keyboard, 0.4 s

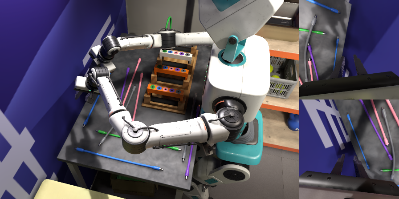R -272 937 926, -45 87 18, 58 44 -68, 36. L -307 947 801, -47 84 28, -88 -45 -14, 36. Base. Camera 1120, 0 77 64, 100 0 0

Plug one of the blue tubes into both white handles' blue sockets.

R> d1 f23 w29 i5 q6 l6 L> a2 f17 k7 e5 l2
